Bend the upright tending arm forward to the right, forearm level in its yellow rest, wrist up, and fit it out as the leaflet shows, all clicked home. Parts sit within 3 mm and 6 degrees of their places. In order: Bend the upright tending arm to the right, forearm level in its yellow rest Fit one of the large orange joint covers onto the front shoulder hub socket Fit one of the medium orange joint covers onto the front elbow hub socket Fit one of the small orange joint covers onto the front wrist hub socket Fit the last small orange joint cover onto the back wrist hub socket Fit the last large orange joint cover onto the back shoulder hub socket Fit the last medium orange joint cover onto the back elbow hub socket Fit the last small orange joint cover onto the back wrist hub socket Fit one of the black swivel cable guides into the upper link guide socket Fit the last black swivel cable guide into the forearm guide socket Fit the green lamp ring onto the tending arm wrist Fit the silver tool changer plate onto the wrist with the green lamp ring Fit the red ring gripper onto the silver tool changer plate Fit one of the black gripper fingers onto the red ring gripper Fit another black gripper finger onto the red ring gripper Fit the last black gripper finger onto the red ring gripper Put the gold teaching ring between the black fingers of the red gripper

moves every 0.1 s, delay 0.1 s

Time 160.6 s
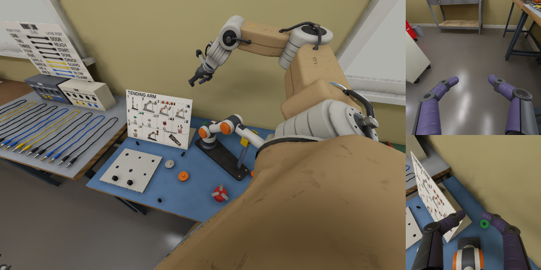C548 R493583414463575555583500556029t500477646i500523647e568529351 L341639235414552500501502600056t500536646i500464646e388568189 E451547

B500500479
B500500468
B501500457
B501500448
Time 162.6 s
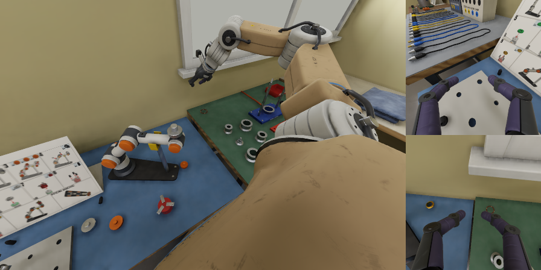C549 R493584414463575554583500556029t500477646i500523647e567529351 L341639235414552500501502600056t500536646i500464646e387568189 E451547

hold
hold
hold
E502500
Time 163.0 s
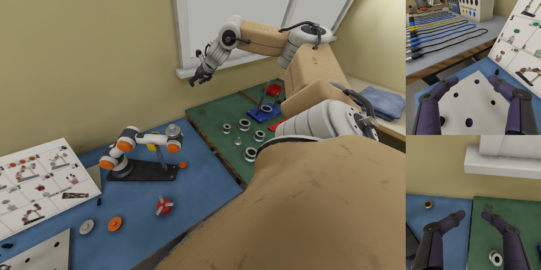C548 R493583414463575555583500556029t500477646i500523647e567529351 L341639235414552500501502600056t500536646i500464646e388568189 E451547

E518500
E547500
E580500
E607500
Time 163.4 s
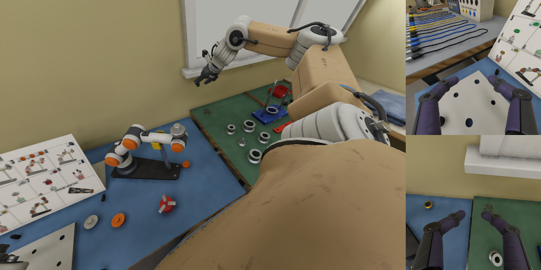C549 R513583414469575558588500547029t500477646i500523647e580529343 L342639252415552509512502599056t500536646i500464646e384568201 E457547

E617500
E609500
E583500
hold
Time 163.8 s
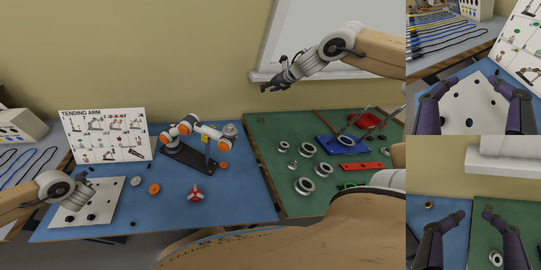C549 R596583388499575566600500502029t500477646i500523647e623529295 L371639322428552547556502583056t500536646i500464646e384568257 E484547

hold
hold
hold
hold
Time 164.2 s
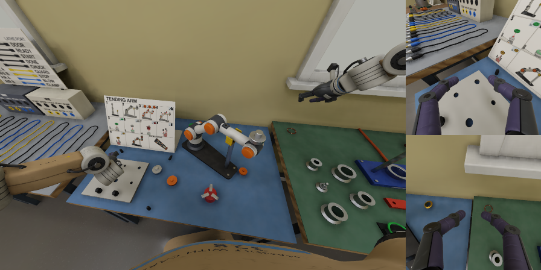C549 R614583376507575565599500490029t500477646i500523647e630529280 L382639337434552555565502576056t500536646i500464646e389568271 E491547

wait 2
L509498498t500505500i500496500
L520498497500501499500
L532502498499503499500
L540508498498505499500
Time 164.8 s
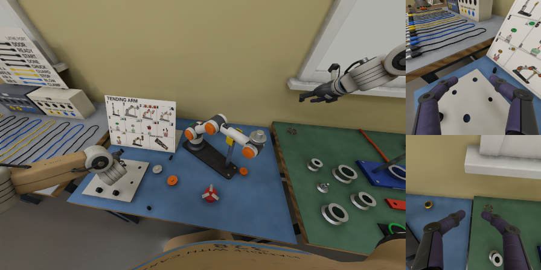C549 R614583376507575565599500490029t500477646i500523647e630529280 L388639336436552556566501575063t500540646i500461646e392573271 E491547

L546511498497507497500
L547512498496508496500
L547511496496510496500
L546510493495511496500
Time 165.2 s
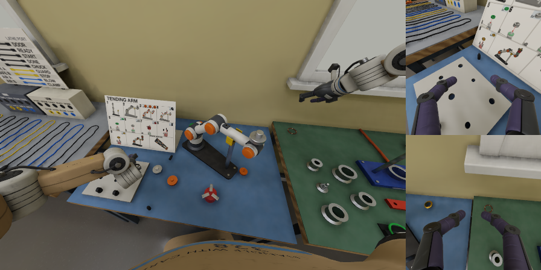C549 R614583376507575565599500490029t500477646i500523647e630529280 L408645336444558559574502567064t500541646i500460646e401578274 E491547

L546509490494512495500
L547509487494513495500
L544509485495513496500
L545509482495513496500
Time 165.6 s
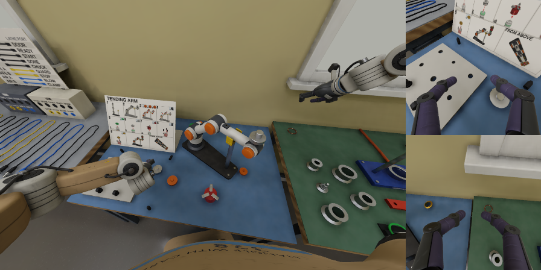C549 R614583376507575565599500490029t500477646i500523647e630528280 L429650332459566563585502553064t500541646i500460646e407580275 E491547

L544507480494513496500
L543506479494513496500
L543506479495512497500
L542506480496511497500
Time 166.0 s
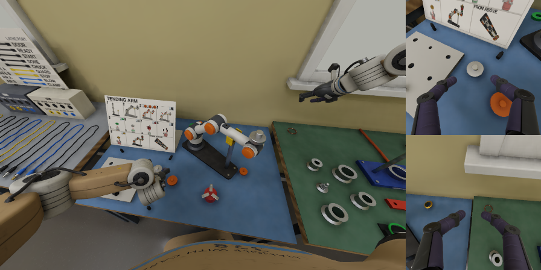C549 R614583376507575565599500490029t500477646i500523647e630528280 L448654324475573564594501535064t500541646i500460646e414583276 E491547

L538504484497508498500
L529503489498505499500
L516501494499503499500
hold
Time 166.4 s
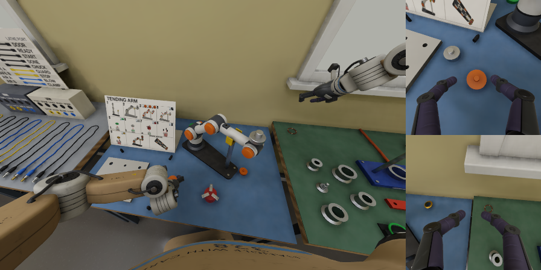C549 R613583376507575565599500490029t500477646i500523647e630528280 L463656319483576563597500525064t500541646i500460646e421585276 E491547

hold
hold
hold
hold
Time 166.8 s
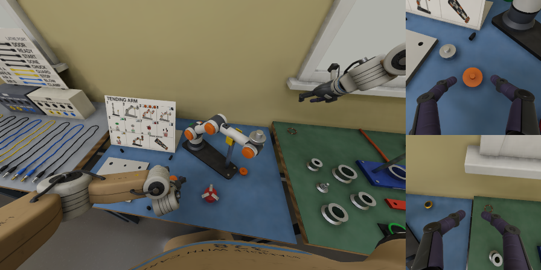C549 R613583376507575565599500490029t500477646i500523647e630528280 L464656319484576563597500525064t500541646i500460646e421585276 E491547

L499498499
L498498499
hold
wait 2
L497508502
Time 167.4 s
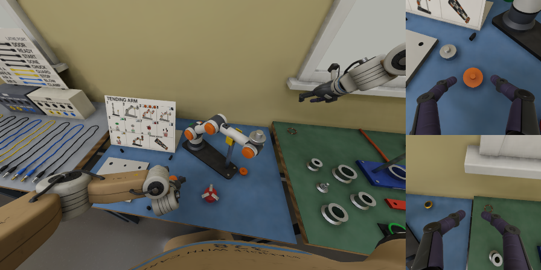C549 R613583376507575565599500490029t500477646i500523647e630528280 L463656319484576563597500525064t500541646i500460646e421584276 E491547

L496516505
L496517506500500500500
L497514504
L498512503
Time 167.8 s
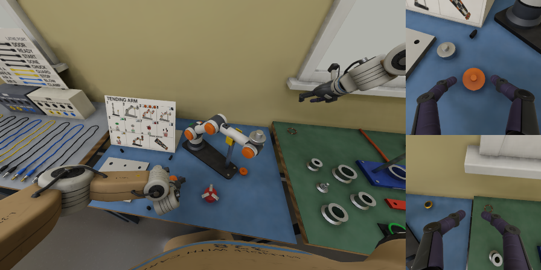C549 R613583376507575565599500490029t500477646i500523647e630528280 L462663321484576563597500525064t500541646i500460646e422581279 E491547

L498511502
L499506501
L499501500
hold
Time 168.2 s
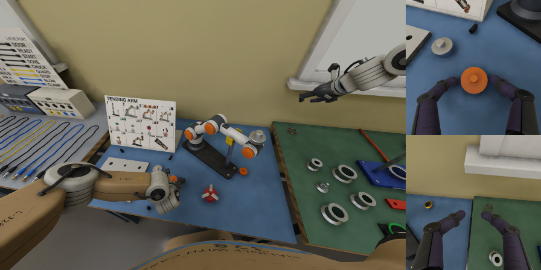C549 R613583376507575565599500490029t500477646i500523647e630528280 L462667322484576563597500525064t500541646i500460646e424580280 E491547

hold
L500498498499500500500t500495500i500505500
L500498498498500500500
Lt500495500i500505500
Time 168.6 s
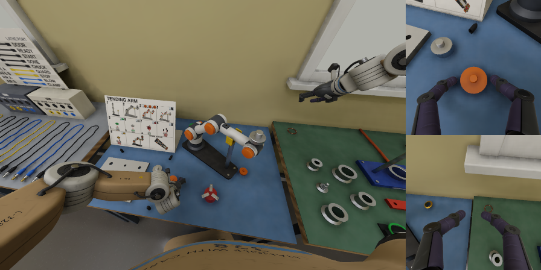C549 R613583376507575565599500490029t500477646i500523647e630528280 L462667322484577562597500525058t500538646i500463646e424580280 E491547

Lt500495500i500505500
Lt500495500i500505500
Li500505500
Lt500495500i500505500
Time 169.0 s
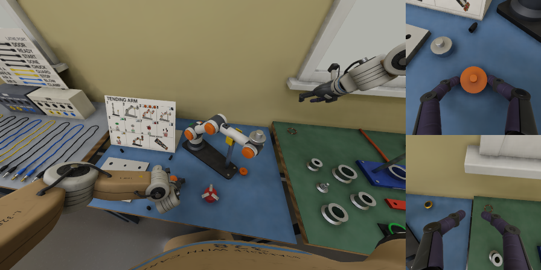C549 R613583376507575565599500490029t500477646i500523647e630528280 L462667322484577562597500525048t500533646i500468647e423580280 E491547

Lt500500501i500501500
Lt500495499i500507498
L500498499t500490497i500515496
L500492499t500486496i500520495
L499486499
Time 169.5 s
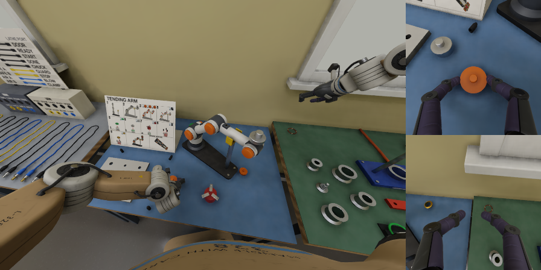C549 R613583376507575565599500490029t500477646i500523647e630528280 L462667322484577562597500525045t500531646i500470646e423580280 E491547

L499483499t500487497i500520495
L499483499e495502498
L499484499e496503497
L499485499
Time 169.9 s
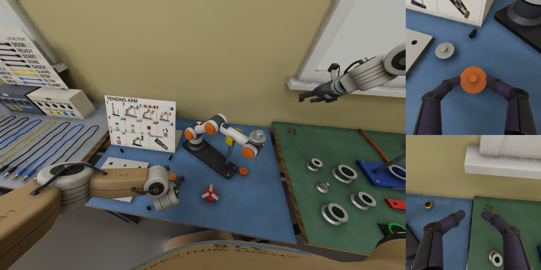C549 R613583376507575565599500490029t500477646i500523647e630528280 L462660322484577562597500525044t500531646i500470646e420581279 E491547

L500490499
hold
L499498499
hold
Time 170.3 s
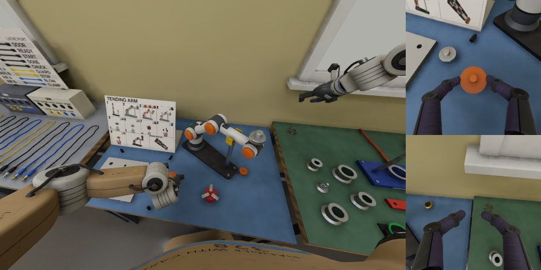C549 R613584376507575565599500490029t500477646i500523647e630528280 L462657322484577562597500525044t500531646i500470646e420581279 E491547

R499496499t500494500i500506500 L499497499501501500500
R498490499501501504500t500482500i500518500 L501488500501502497500
R496484500502503509500 L502476503502504493500
R492482501502504513500 L507464507503506489500
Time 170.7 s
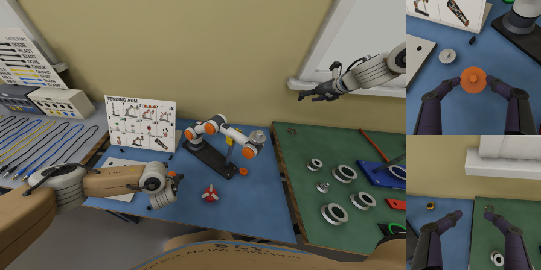C549 R613580376503575566599506488055t500463646i500535647e630528279 L463652323490577563598495522044t500531646i500470646e416578279 E491547

R486482502501505516500 L511456510503507487500
R480482501501505517500 L514450513504508486500
R476482500501505518500 L516449514504508485500
R474482498501505518500 L516449513504507484500
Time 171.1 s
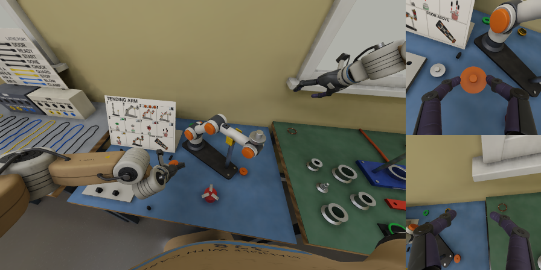C549 R605573377490573567593530481065t500459646i500540647e630527279 L469633329512573567596475510044t500531646i500470646e405566282 E491547

R472481497500506518500 L516448514505507484500
R469481495499505517500 L516449514505507484500
R467481493499505517500 L516449515505506484500
R466481491498505517500 L516450515506506483500
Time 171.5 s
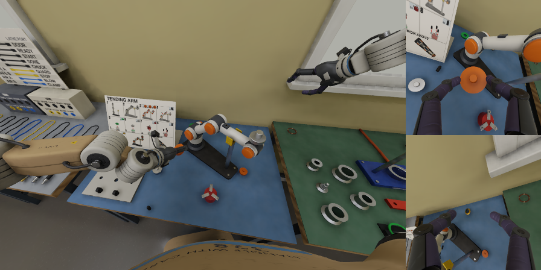C549 R592566376477570568581553473065t500459646i500540647e630527279 L477611335534563570588453499044t500531646i500470646e396556281 E491547

R465481490497504518500 L517450515507506483500
R462481488497504518500 L517450514507506483500
R462482486496504518500 L517451514507506482500
R462482484495503518500e498495501 L518452513508506482500
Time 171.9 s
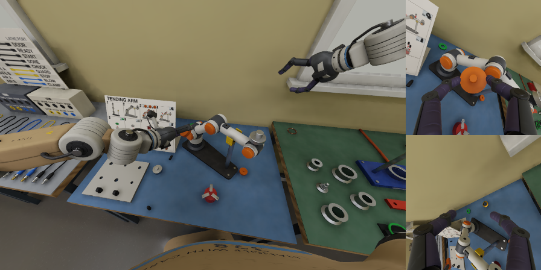C549 R576558371464565567562570465065t500459646i500540647e630526280 L485590342553545571574434487044t500531646i500470646e391554278 E491547

R462482482494502517500 L519453512508506482500
R463483481493502517500 L520454511509505483500
R464484480493502517500 L521455510509505483500
R466484480493501517500 L522456509509505483500
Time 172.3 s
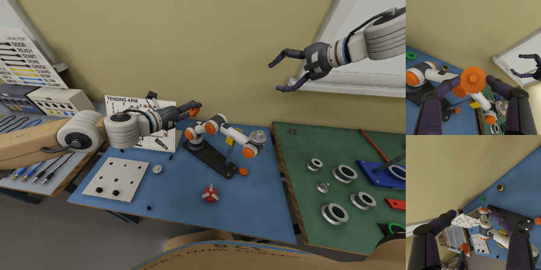C549 R561552364451561563541579456065t500459646i500540647e629524280 L495570347567522571554420473044t500531646i500470646e393556279 E491547

R467484479491501517500 L524456508509505483500
R469485480491501516500 L525458507509505483500
R469485480491501516500 L525459506509506483500
R470485480490500516500 L522465504508505485500
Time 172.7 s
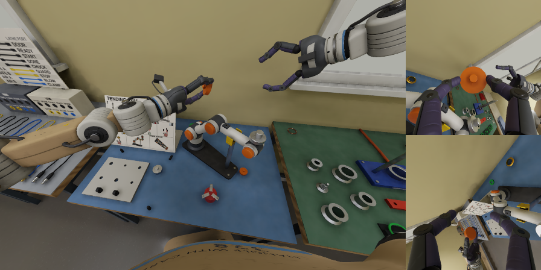C549 R547545355438555556521581444065t500459646i500540647e629524281 L506551351575496566531414459044t500531646i500470646e401560282 E491547

R472485480490500516500 L518472502506504488500
R472484481490501515500 L511483500504502493500
R472484482490501515500e497497503 L503494499
R472484484491501514500
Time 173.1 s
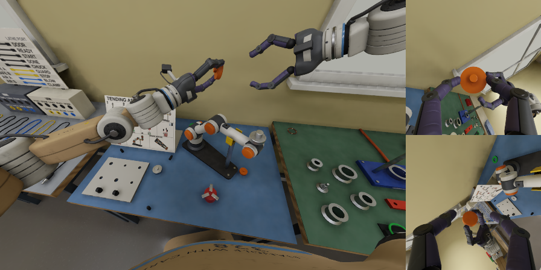C549 R534539347427547549502573432065t500459646i500540647e627524282 L511543352576484563520414453044t500531646i500470646e406562284 E491547

R477485487493501512500
R486491492496501507500
hold
R499498498
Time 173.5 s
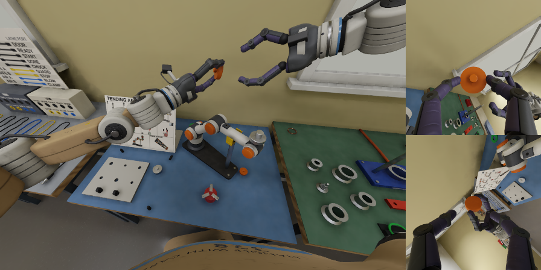C549 R528536344423542548493568427065t500459646i500540647e627523283 L511544352576484563520414453044t500531646i500470646e407562284 E491547

R499498498500499500500
hold
hold
hold
hold
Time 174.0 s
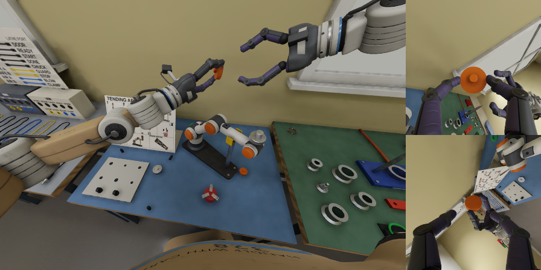C549 R528535344423542547493568427065t500459646i500540647e627523283 L511544352576484563520414453044t500531646i500470646e407562284 E491547

R500499498
L499499497
R500498498
hold
L499498499
hold
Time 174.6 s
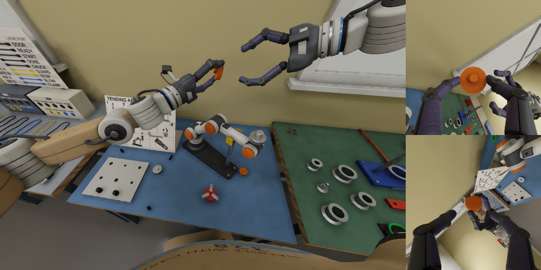C549 R529535344423542547493568427065t500459646i500540647e627523283 L511544352576484563520414453044t500531646i500470646e406562284 E491547

R495501501
R488505504
R483507507
R481508509
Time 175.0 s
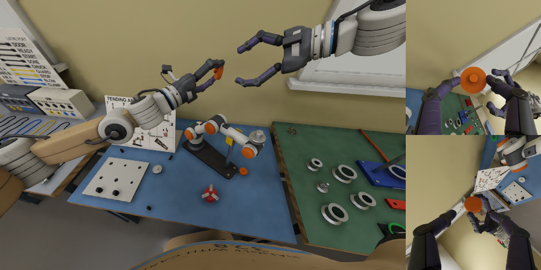C549 R525538346423543547493568427065t500459646i500540647e624523286 L511544352576484563520414453044t500531646i500470646e406562284 E491547

R482508508
R484507507
R486506506
R489505504
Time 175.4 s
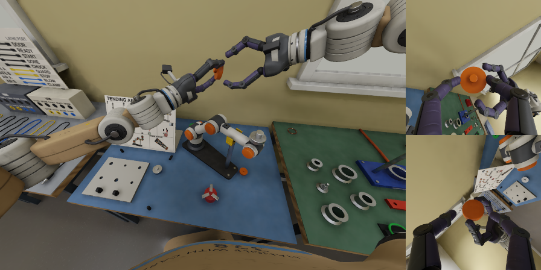C549 R518541350423543547494568427065t500459646i500540647e620523291 L511544352576484563520414453044t500531646i500470646e407562284 E491547

R490503504
R490503504
R492503502
R496500500
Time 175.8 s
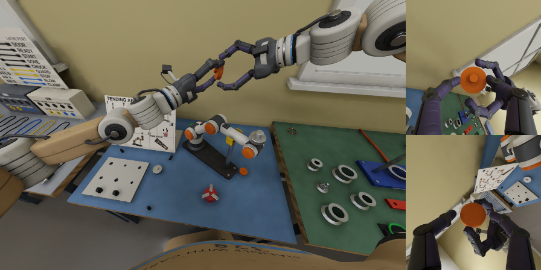C549 R515543352423543547493568427065t500459646i500540647e617524294 L511544352576484563520414453044t500531646i500470646e407562284 E491547

hold
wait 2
R499499499t500505500i500495500
R500498500500499501500
R500498499t500505500i500495500
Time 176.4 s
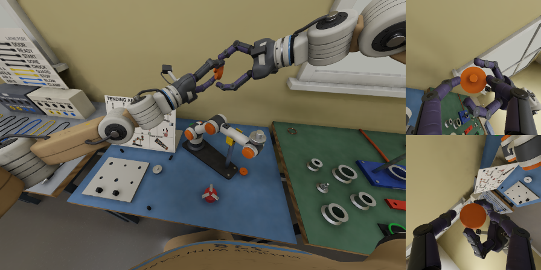C549 R514543353422542547493568427061t500461646i500539647e617524294 L511544352576484563520414453044t500531646i500470646e407562284 E491547

Rt500505500i500495500
Rt500505500i500495500
Rt500505500i500495500
Rt500505500i500495500
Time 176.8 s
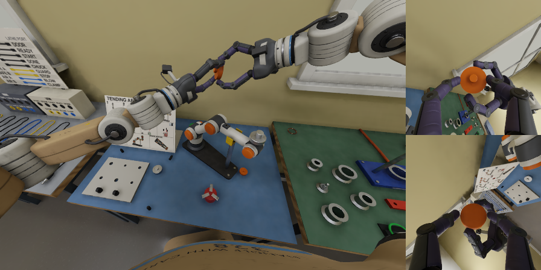C549 R515543353422542546493568427049t500467646i500533647e617524294 L511544352576484563520414453044t500531646i500470646e407562284 E491547

Rt500506500i500495500
Rt500503499i500496499
Rt500507498i500489497
Rt500512496i500481495
Rt500514496i500480494
Rt500514496i500479494
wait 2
Lt500493498i500510498
Lt500499500i500501500
Lt500502500i500498500
Lt500504500i500496500
Lt500510500i500489500
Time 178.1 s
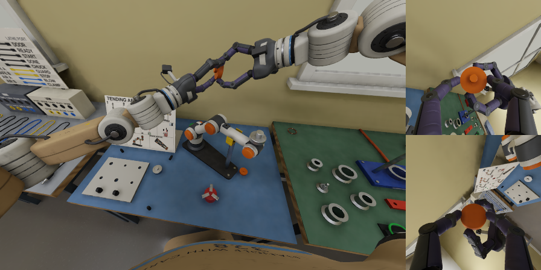C549 R515543353422542546493568427043t500470646i500530646e617524294 L511544352576484563520414453049t500533646i500468646e407562284 E491547

Lt500515500i500485500
Lt500511500i500488500
Lt500505500i500494500
hold
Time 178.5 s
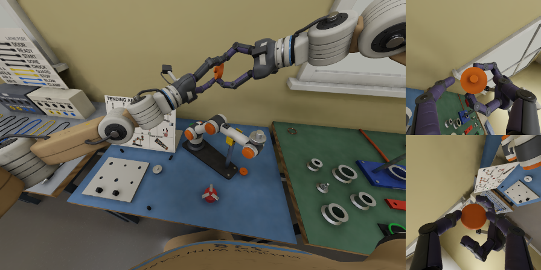C549 R515543353422542546493568427043t500471646i500530646e617524294 L511544352576484563520414453074t500546646i500455646e407562284 E491547

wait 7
L495499496
L489501491
L485502487
L483502485
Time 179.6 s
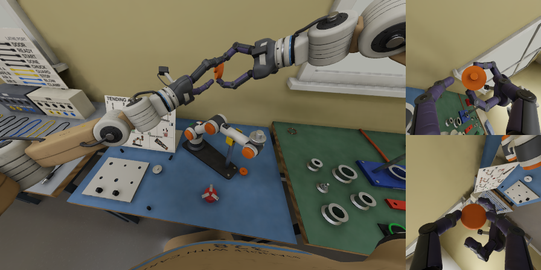C549 R515543353422542546493568427043t500471646i500530646e617524294 L508544349576484563520414453074t500546646i500455646e403563282 E491547

L483502485
L483502486
L484502486
L484502486
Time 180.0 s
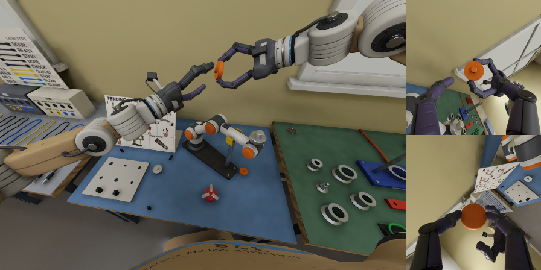C549 R515543353422542546493568427043t500471646i500530646e617524294 L501546343576484563520414453074t500546646i500455646e395565277 E491547

L488501489
L494499494
hold
hold
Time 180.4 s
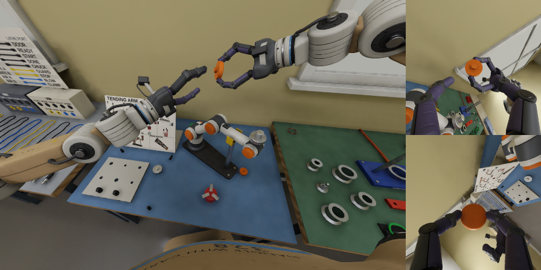C549 R515543353422542546493568427043t500471646i500530646e617524294 L498546341576484563520414453074t500546646i500455646e392565275 E491547

hold
R500502499500497500500
R502508501499494499500
R509521513499491498500
R516531526500487498500
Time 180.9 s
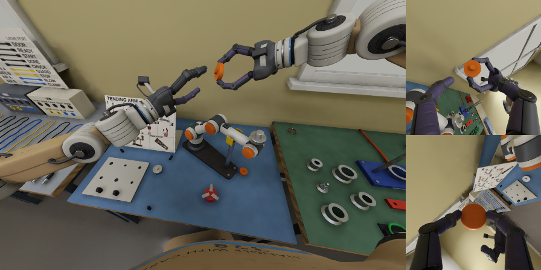C549 R516546354420543541498568426043t500471646i500530646e618527295 L498546341576484563520414453074t500546646i500455646e392565275 E491547

R520537531501485498500
R521539530504485499500
R519542527506486500500
R517545522508486500500
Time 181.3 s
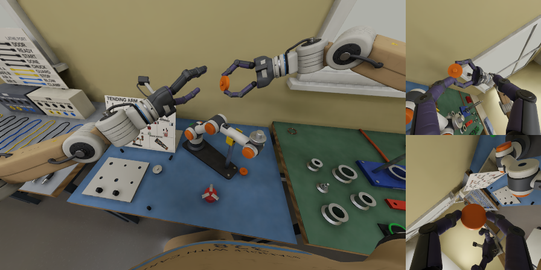C549 R524563367413544524516570430043t500471646i500530646e613534299 L498546341576484563520414453074t500546646i500455646e392565275 E491547

R515549517510485500500
R513549512511486501500
R510548505512486501500
R507545500512486502500 L499499498
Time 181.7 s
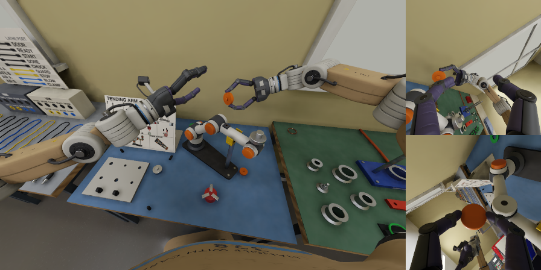C549 R531585373409540510529579446043t500471646i500530646e602544306 L498546341576484563520414453074t500546646i500455646e392565275 E491547

R503538494512488501500
R501529491511491501500
R500516492507495501500
R499504496502498500500
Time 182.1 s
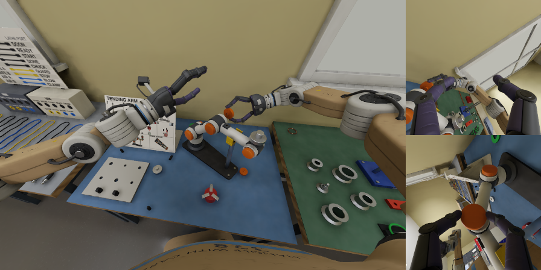C549 R532600371407538501535587465043t500471646i500530646e596553308 L498547341576484563520414453074t500546646i500455646e392565275 E491547

R499498498
hold
hold
hold
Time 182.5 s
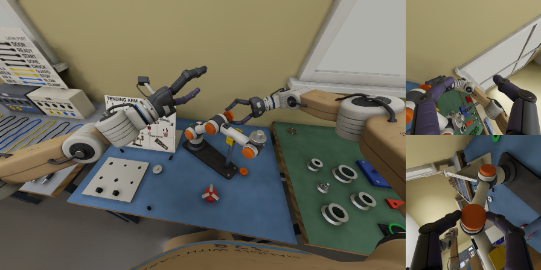C549 R532601371407538500535587466043t500471646i500530646e595553308 L498547341576484563520414453074t500546646i500455646e392565275 E491547

R499497497
hold
R500497497
hold
hold
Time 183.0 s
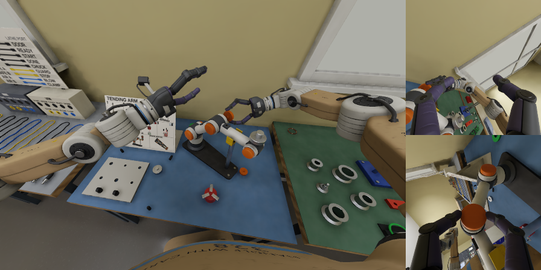C549 R532600371407538500535587466043t500471646i500530646e596553308 L498547341576484563520414453074t500546646i500455646e392565275 E491547

hold
R492499494
R486500491499499501500
R487500491
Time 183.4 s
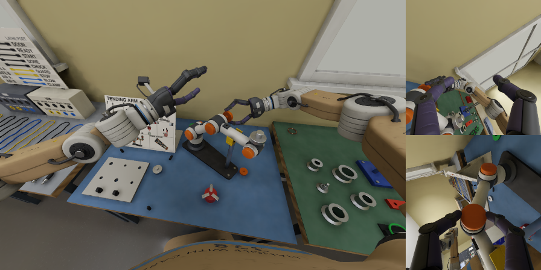C549 R529601370407537500535587465043t500471646i500530646e596553308 L498547341576484563520414453074t500546646i500455646e392565275 E491547

R490500492499499501500
R493499493
R493498492
hold
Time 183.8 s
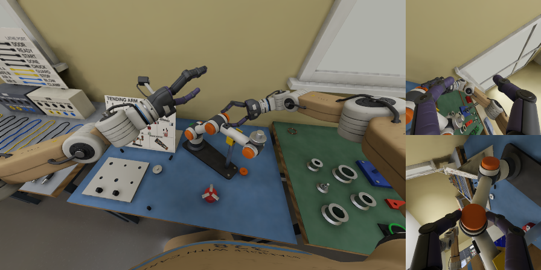C549 R526601368407536498535587465043t500471646i500530646e597553307 L498547341576484563520414453074t500546646i500455646e392565275 E491547

R498498496
hold
hold
R496498495t500515496i500477493
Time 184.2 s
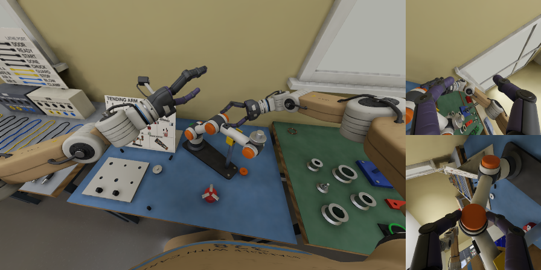C549 R526601367407536498535587465043t500471646i500530646e598553307 L498547341576484563520414453074t500546646i500455646e392565275 E491547

R494498493t500516496
R496498494i500476493
hold
hold
